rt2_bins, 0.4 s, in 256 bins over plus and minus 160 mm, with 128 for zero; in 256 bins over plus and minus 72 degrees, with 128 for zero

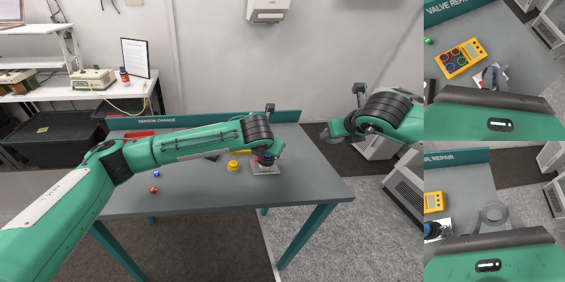R 600 -409 152, 63 -18 -75, -3 -98 21, 59. L 596 -205 93, 51 -43 -74, -64 -77 0, 9. Camera 140 -4 511, 77 -1 -64, -1 -100 0

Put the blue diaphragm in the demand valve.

0 128 128 128 128 128 128 142 129 129 126 128 128 128 240
